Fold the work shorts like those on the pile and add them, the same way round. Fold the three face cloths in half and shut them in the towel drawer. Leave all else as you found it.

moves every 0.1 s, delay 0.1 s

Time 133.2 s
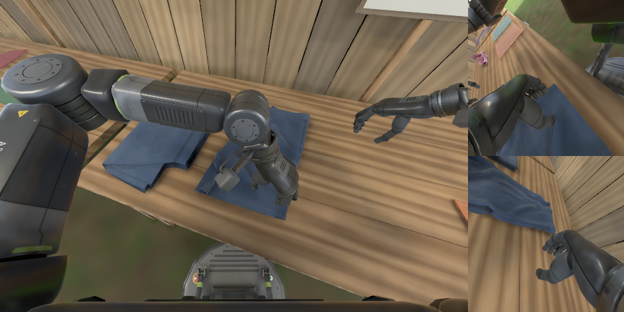C556 R601589332500600500435500576044t514518625i521576626m504577625r488577621l473578609e635567244 L517597290488599506412487545052t515487624i521420625m504419626r488419621l473417609e423541307 E500547

L456501519
L456500519
L456501518500498500500
L457502518e463504481
L461506516
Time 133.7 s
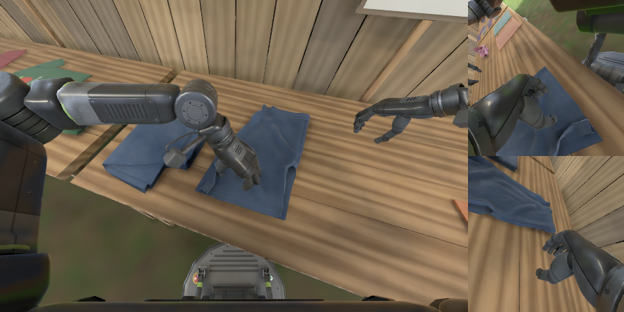C556 R602589332500600500435500576044t514518625i521576626m504577625r488577621l473578609e635567244 L498598299488599506411487543052t515487624i521420625m504419626r488419621l473417609e407545301 E500547

L467510514500499501500
L476514510
L484514506
L492509503
hold
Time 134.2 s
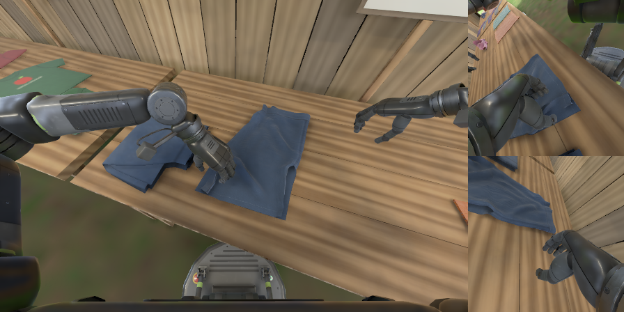C556 R602589332500600500435500576044t514518625i521576626m504577625r488577621l473578609e635567244 L484603305487599505410486541052t515487624i521420625m504419626r488419621l473417609e395548294 E500547

hold
L499499499
hold
L500499498501500501500t500494500i500506500m500506500r500506500l500505500
L502499497502500503500i500510500m500511500r500510500l500510500
L504500496503500505500t500494500i500505500m500505500r500505500
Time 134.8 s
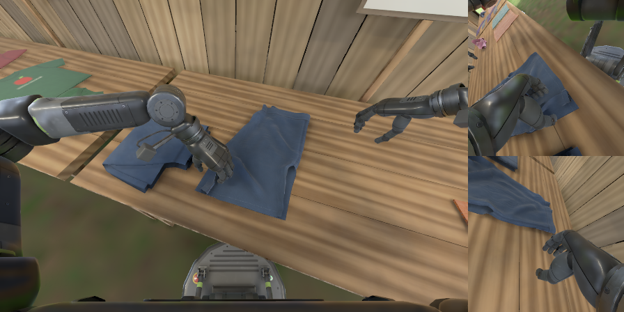C556 R602589332500600500435500576044t514518625i521576626m504577625r488577621l473578609e635567244 L483604305487599506410486541050t515486624i521421625m504420626r488420621l473418609e395549294 E500547

L504500495503500507500t500496500i500505500m500505500r500505500l500504500
L504500494504500508500t500496500l500502500
L504500495504500509500
L503500496504500509500i500502500
L502501497504500509500t500492499i500505499m500503499
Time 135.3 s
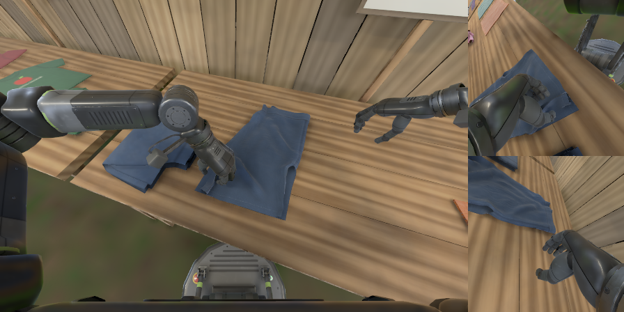C556 R602589332500600500435500576044t514518625i521576626m504577625r488577621l473578609e635567244 L485604304475596511413473540034t515478624i521430626m504429626r488429622l473427609e401545298 E500547

L502503497504500508500t500499500i500501500m500501500e517489508
L500506498504500506500i500499500
L499509499m500499500
L499511499501500501500t500501500
L499509499
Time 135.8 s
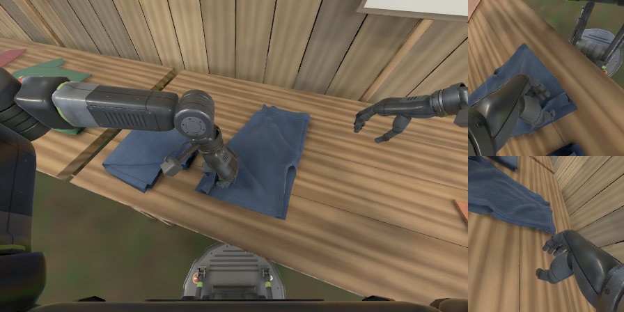C556 R602589332500600500435500576044t514518625i521576626m504577625r488577621l473578609e635567244 L485607303464592517417460538031t515476624i521431625m504431625r488429621l473428609e408541301 E500547

L499504499
hold
hold
L496499500
L492499502
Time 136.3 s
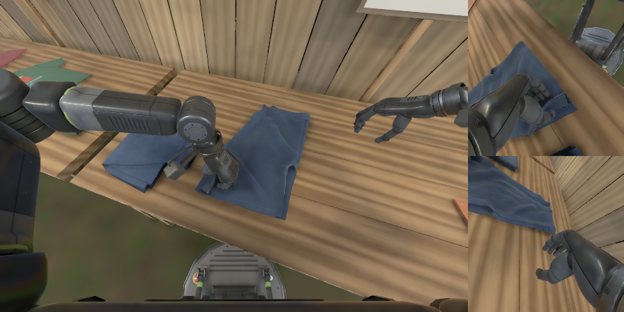C556 R602589332500600500435500576044t514518625i521576626m504577625r488577621l473578609e635567244 L485609303463592517417460538031t515476624i521430625m504430625r488429622l473428609e408542301 E500547

L488499503500500501500
L486499504
L485498505
L486497505
L486495505
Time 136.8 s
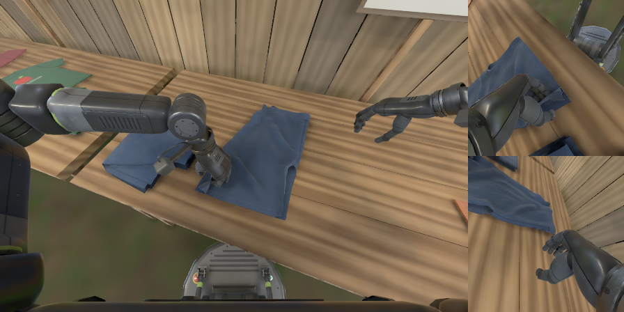C556 R602589332500600500435500576044t514518625i521576626m504577625r488577621l473578609e635567244 L479609305463591517417459538031t515476624i521430625m504430625r488429621l473428609e403543298 E500547

L486494505
L486495505
L486497505e490497493
L485498505e491498493
L485498505e491499493
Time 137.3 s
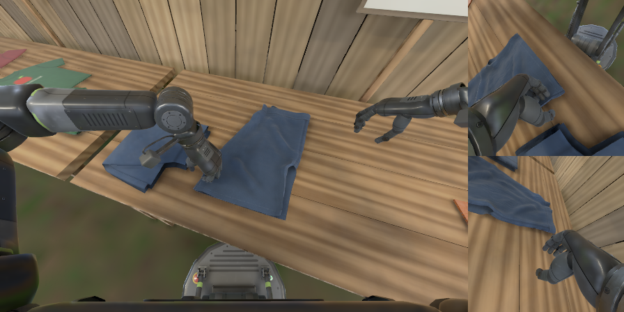C556 R602589332500600500435500576044t514518625i521576626m504577625r488577621l473578609e635567244 L473607308463591517417459538031t515476624i521430625m504430625r488429622l473428609e398542295 E500547

L486500504e492502494
L488501504e491502494
L490502503e495501496
L492501502
hold
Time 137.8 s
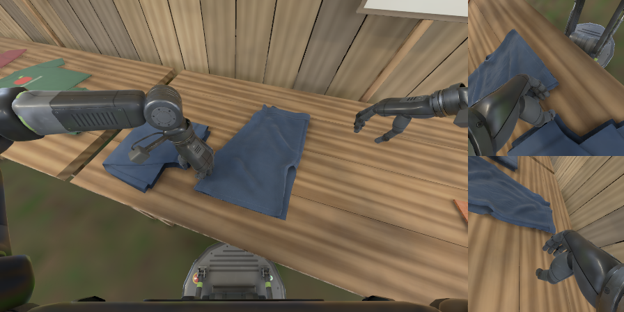C556 R602589332500600500435500576044t514518625i521576626m504577625r488577621l473578609e635567244 L467608310463591517417459538031t515476624i521430625m504430625r488429622l473428609e394543292 E500547

hold
hold
L497492502499500497500
L494485505498499494500
L492480507497497493500
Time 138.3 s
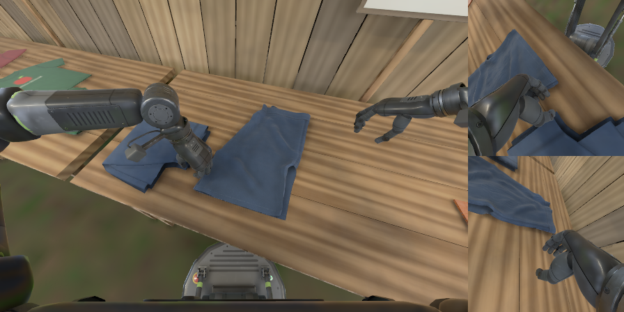C556 R602589332500600500435500576044t514518625i521576626m504577625r488577621l473578609e635567244 L466606311465592516416461538031t515476624i521430625m504430625r488429622l473428609e393543291 E500547

L492480506497497493500
L492480506497498493500
L493482506497498493500
L495488504
hold
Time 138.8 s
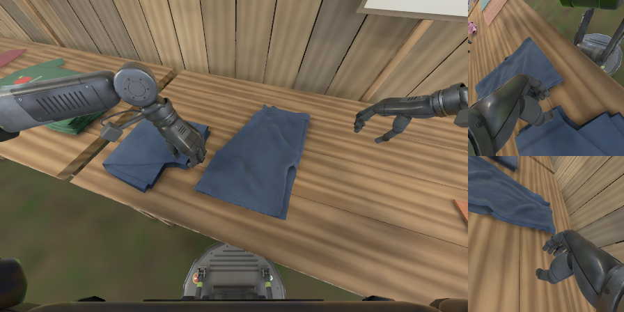C556 R602589332500600500435500576044t514518625i521576626m504577625r488577621l473578609e635567244 L464597315476596510411474536031t515476624i521430625m504430625r488429622l473428609e387543286 E500547

hold
hold
R493499508500498500500
R485500518500496500500
R477501529500493500500
R473502534500491500500
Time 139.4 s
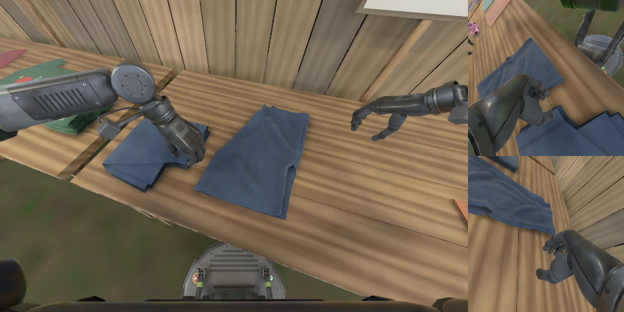C556 R598590336500600500432500573044t514518625i521576626m504577625r488577621l473578609e631573254 L463597315476596510411474536031t515476624i521430625m504430625r488429622l473428609e387543286 E500547

R470503537500490500500 L499499499
R469505537500490500500
R470506536501490500500
R471508536501490500500
R471510536501490500500
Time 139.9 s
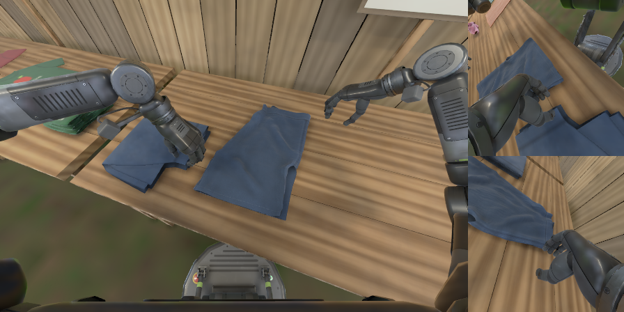C556 R586592353500600499421500562044t514518625i521576626m504577625r488577621l473578609e620577273 L463597314476596510411474536031t515476624i521430625m504430625r488429622l473428609e387542285 E500547

R470512536501490500500
R471515535501490499500
R473518532501491499500
R480524523501493500500
R487528514501495500500
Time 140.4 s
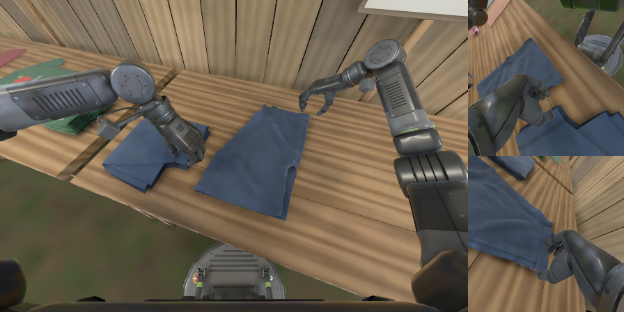C556 R571599371500600500412500547044t514518625i521576626m504577625r488577621l473578609e603576290 L463597314476596510411474536031t515476624i521430625m504430625r488429622l473428609e387542285 E500547

R493527506
R497522502
R499512499
R500504499500500500500
R500499499
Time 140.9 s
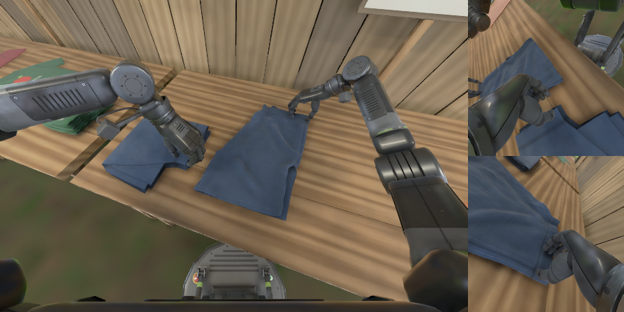C556 R568611375500600500410500543044t514517625i521576626m504577625r488577621l473578609e598580293 L463597314476597510410474536031t515476624i521430625m504430625r488429622l473428609e387542285 E500547

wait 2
R500499499
R500500499
R500501499
R500502499
R499502499t501500500
